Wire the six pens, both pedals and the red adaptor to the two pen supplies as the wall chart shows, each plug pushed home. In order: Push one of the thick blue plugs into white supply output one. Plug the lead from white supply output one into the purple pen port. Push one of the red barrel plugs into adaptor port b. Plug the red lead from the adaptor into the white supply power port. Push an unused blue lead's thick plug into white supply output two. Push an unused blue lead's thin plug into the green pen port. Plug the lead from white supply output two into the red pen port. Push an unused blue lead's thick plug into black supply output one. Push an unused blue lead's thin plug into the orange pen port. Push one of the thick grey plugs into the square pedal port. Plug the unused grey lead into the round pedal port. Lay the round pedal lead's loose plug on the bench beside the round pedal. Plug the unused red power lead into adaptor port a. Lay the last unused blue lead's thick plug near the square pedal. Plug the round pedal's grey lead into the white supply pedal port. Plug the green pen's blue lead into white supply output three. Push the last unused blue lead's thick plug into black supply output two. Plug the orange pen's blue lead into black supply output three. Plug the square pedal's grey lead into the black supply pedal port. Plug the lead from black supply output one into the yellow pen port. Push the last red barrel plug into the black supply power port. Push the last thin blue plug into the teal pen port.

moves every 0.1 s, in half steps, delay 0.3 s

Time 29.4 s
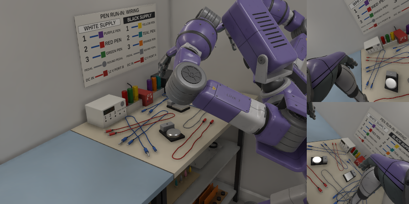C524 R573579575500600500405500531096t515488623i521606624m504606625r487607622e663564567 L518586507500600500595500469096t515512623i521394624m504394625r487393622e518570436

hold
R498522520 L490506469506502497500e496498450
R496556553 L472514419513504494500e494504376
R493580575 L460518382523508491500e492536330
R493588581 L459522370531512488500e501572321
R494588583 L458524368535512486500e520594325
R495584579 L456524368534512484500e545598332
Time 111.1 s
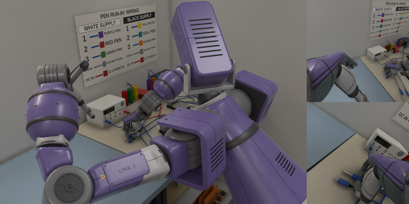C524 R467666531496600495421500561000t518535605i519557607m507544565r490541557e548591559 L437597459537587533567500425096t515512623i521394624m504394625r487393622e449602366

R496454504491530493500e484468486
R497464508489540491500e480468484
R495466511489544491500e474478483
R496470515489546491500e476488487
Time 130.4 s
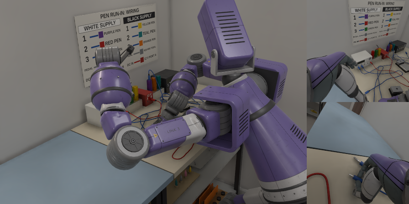C524 R496667504502600494405500469000t518535605i519556606m507543573r490540565e547601583 L465597499537587533567500426096t515512623i521394624m504394625r487393622e477602407

Rm500500497
Rt502518490m500500497r500500497
R500502500m500500497
R500496500i504481487m500500497r500501497
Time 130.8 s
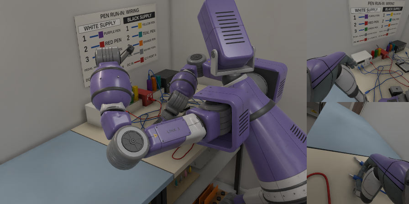C524 R496667504502600493405500469000t518537604i519556607m507543569r490540561e547601583 L465597499537587533567500426096t515512623i521394624m504394625r487393622e477602407

R500488500
R500474500m500500497r500501498
R500460500
R497448512504498502500m500501498r500501499
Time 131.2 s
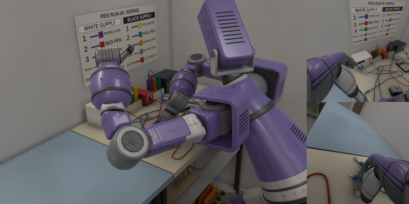C524 R496666504502600494405500469000t518537605i519556607m507543566r490541558e547601583 L465597499537587533567500426096t515512623i521394624m504394625r487393622e477602407

R490442533513496505500e517440504
R482442556523494507500
R479448575529492511500m500501500r500501499
R476454587534490514500
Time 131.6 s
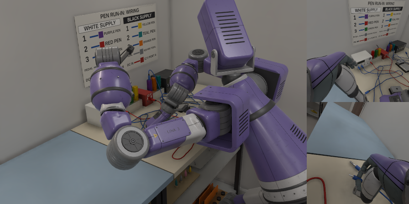C524 R495656508501600498405500468000t518537605i519555607m507544563r490542557e550593584 L465597499537587533567500426096t515512623i521394624m504394625r487393622e477602407

R474458592536490516500
R473458594540490517500e538458512
R474462590542488517500e535462510
R476466587543488519500e533472510
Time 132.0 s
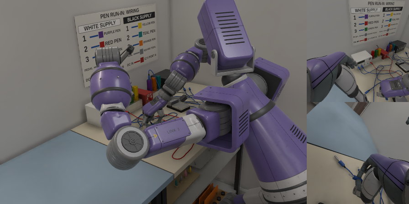C524 R490646526490597520408499462000t518537605i519555607m507545563r490543556e557582587 L465597499537587533567500426096t515512623i521394624m504394625r487393622e477602407

R476468587541488519500e534482512
R476466587541488521500e536488516
R478466585539490524500e536496518
R478468587539490526500e539502520
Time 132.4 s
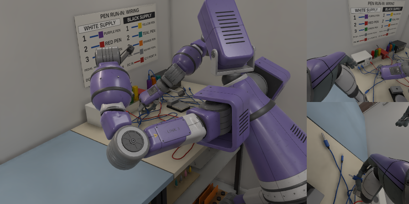C524 R484638545474585546412499453000t518537605i519555607m507545563r490543556e565576590 L465597499537587533567500426096t515512623i521394624m504394625r487393622e478602407

R476468587539488524500
R476468591539488526500
R475466594539488528500
R475470594535488526500
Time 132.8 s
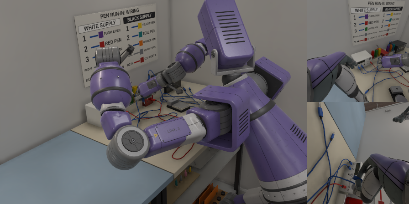C524 R478631564457563564416498446000t517537605i519555607m507545563r490543556e573576594 L465597499537587533567500426096t515512623i521394624m504394625r487393622e477602407

R471470598535488526500e537532522
R467474598531490525500
R463480597529492525500
R462492589525492521500
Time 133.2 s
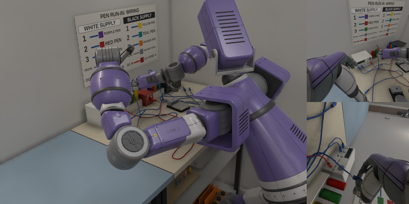C524 R472623584442535573421498438000t517537605i519556607m507545563r490543556e581582599 L465597499537587533567500426096t515512623i521394624m504394625r487393622e478602407

R462510571518494516500
R469524546511496509500t503518490i504481485
R479532525
R489526511
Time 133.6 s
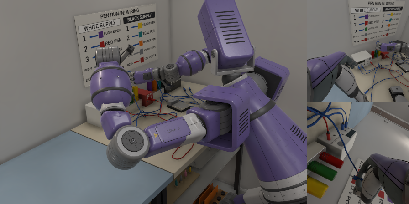C524 R463620603434514574425498434000t517537605i519556607m507545563r490543556e583593602 L465597499537587533567500426096t515512623i521394624m504394625r487393622e478602407

R496514504
hold
hold
hold
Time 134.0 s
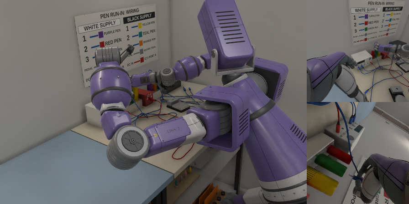C524 R460625606433511574426498433000t517537605i519556607m507545563r490543556e581599602 L465597499537587533567500426096t515512623i521394624m504394625r487393622e478602407

hold
R498504500497500506500
R498508500495500511500
R500512502495500507500
R500510502e500508500
R500512500e500504500
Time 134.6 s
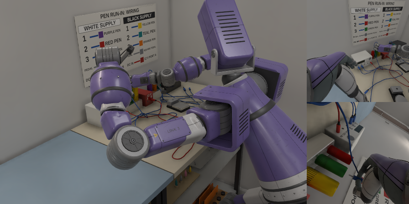C524 R460626606433510573426495433000t517537605i519555607m507545563r490543556e581603603 L465597499537587533567500426096t515512623i521394624m504394625r487393622e478602407

R500512500e500506500
Re500506500
R500504500
hold
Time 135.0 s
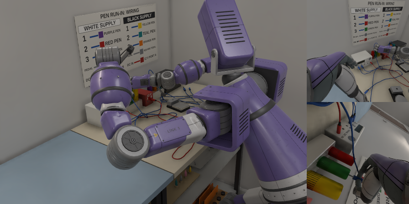C524 R460628606433510573426493433000t517537605i519555607m507545563r490543556e581605603 L465597499537587533567500426096t515512623i521394624m504394625r487393622e478602407

Rt503520488i504480486
hold
hold
R500504500
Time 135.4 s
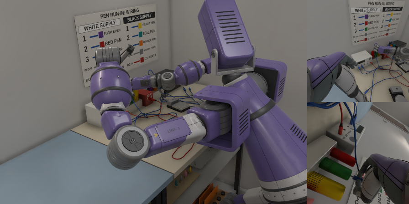C524 R460628606433510573426493433000t517537605i519556607m507545563r490543556e581605603 L465597499537587533567500426096t515512623i521394624m504394625r487393622e478601407

R500508500
R500512500
R500516500
R500516500
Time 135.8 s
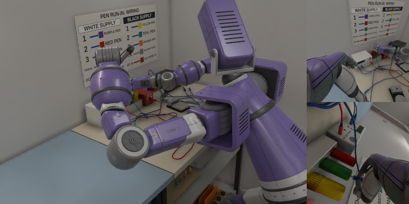C524 R460629606433510573426493433000t517537605i519555608m507545563r490543556e581605603 L465597499537587533567500426096t515512623i521394624m504394625r487393622e478601407

R500518502500500500500
R500520502
R500524502
R500526502
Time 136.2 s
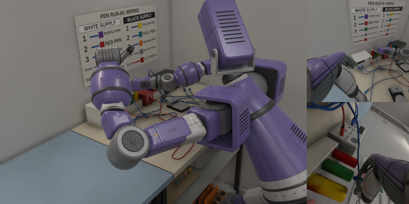C524 R460630606433510573426493433000t516537605i519556608m507545563r490543556e581607603 L466597499537587533567500426096t515512623i521394624m504394625r487393622e478601407

R500524502
hold
hold
R500510500t505518489i504482487r500500501
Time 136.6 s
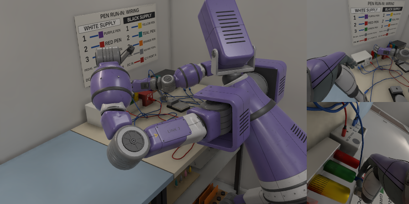C524 R461632606433509573426492433000t515537605i519556608m507545563r490543556e581608602 L466597499537587533567500426096t515512623i521394624m504394625r487393622e478601407

R500502500t504508496i502492494m500499505r500498504
R500500500t503496500i500505498m500499508r500498508
Rt502492502i499509500m499500508r500500507
R500502498t501491502i498510500m499500506r500499506
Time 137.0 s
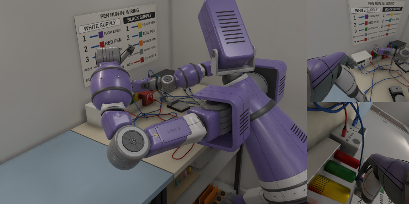C524 R461631606433510573426492433000t516537605i519556608m507545564r490543557e581608603 L465597499537587533567500426096t515512623i521394624m504394625r487393622e478602407

R502498496i498508501m500499504
R509502491t500498500i498505500m500500502
R516502484m500500501e510492503
R522484477498504498500i500499500e508470503
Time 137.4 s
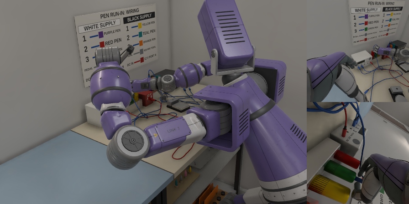C524 R461631606433510573426493433012t517528607i518566607m506544573r490541565e582608603 L465597499537587533567500426096t515512623i521394624m504394625r487393622e478602407

R522458467493508495500t500501500i500497500
R524450449480516486500
R524454431471526477500i500498500
R519480423465530474500
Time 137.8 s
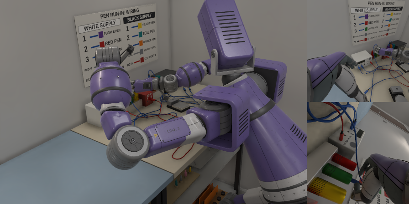C524 R465628601435512575424493435012t517528607i517567608m506544574r490540566e583602603 L465597499537587533567500426096t515512623i521394624m504394625r487393622e477602407

R513504422463532476500
R510518426461532478500e431462464
R506520431459532481500
R504522433460532483500
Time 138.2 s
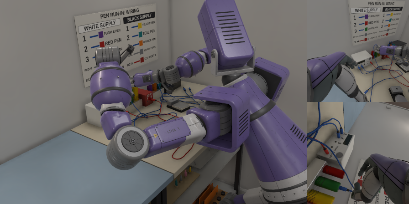C524 R470624586454540580412492453010t517529607i517566608m506544574r490540566e575588599 L465597499537587533567500426096t515512623i521394624m504394625r487393622e477602407

R503526437458532485500
R499526442456534489500
R499526442457534491500
R499528442457532493500e459514475
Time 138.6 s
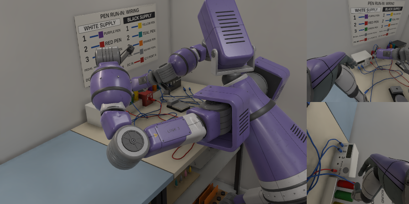C524 R472630572479566572403494477010t517529607i517565608m506544574r490540566e562585592 L465597499537587533567500426096t515512623i521394624m504394625r487393622e478602407

R499528444455532495500e467514480
R498530446456532499500
R497532444456532503500
R497536440456532505500
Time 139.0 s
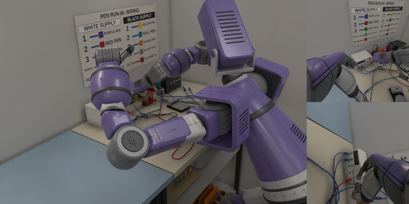C524 R473637559498587550400496502010t517529607i517565608m506544574r490540566e554588586 L465597499537587533567500426096t515512623i521394624m504394625r487393622e478602407

R497538436457532507500
R494542434459530509500
R494546432459530511500e478546484
R493544436467526510500
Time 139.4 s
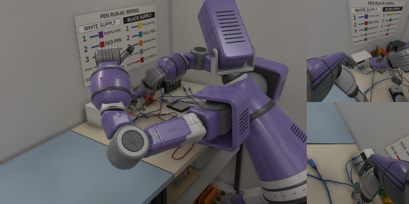C524 R473644546503598520404498526010t517529607i517565608m506544574r490540566e549595584 L465597499537587533567500426096t515512623i521394624m504394625r487393622e478601407

R493542442475518509500
R495536456487510506500
R497528472
R496516486
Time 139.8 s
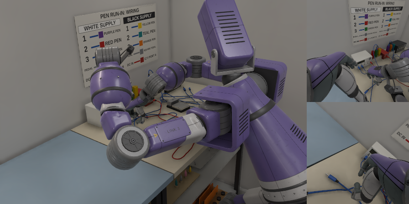C524 R471653532498600496410500543010t517529607i517565608m506544574r490540566e545605581 L465597499537587533567500426096t515512623i521394624m504394625r487393622e477602407

R499508494
hold
hold
R490514485
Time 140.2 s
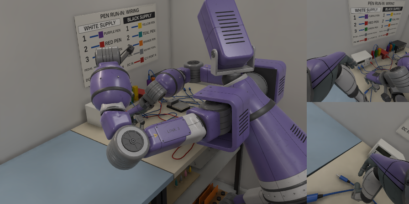C524 R470657528497600494411500545010t517529607i517565608m506544574r490540566e543608578 L465597499537587533567500426096t515512623i521394624m504394625r487393622e477602407

R482528470
R482536468
R488532479e488512483
R493528489
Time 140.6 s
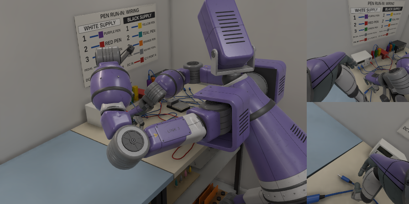C524 R469660525497600494411500545010t517529607i517565608m506544574r490540566e541609576 L465597499537587533567500426096t515512623i521394624m504394625r487393622e478602407

R497520492
R500518496
R498514498
hold
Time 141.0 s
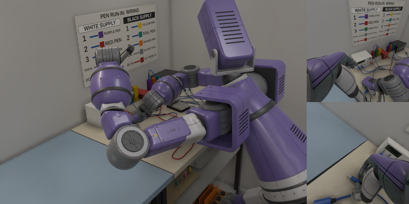C524 R467666521497600494411500545010t517529607i517565608m506544574r490540566e538612573 L465597499537587533567500426096t515512623i521394624m504394625r487393622e477602407

R500506500
hold
hold
R500504500t501504500i501496500
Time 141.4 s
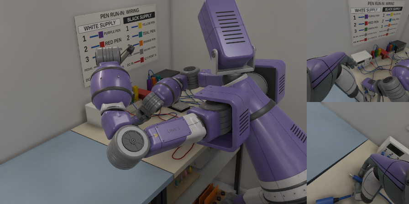C524 R467667521497600494411500545011t517529606i518565607m506544574r490540566e538613572 L466597499537587533567500426096t515512623i521394624m504394625r487393622e478602407

hold
R500502500i500496500
R500500500t500503500i500496500
Ri500496500
Rt500503500i501496500
Rt500503500i500496501
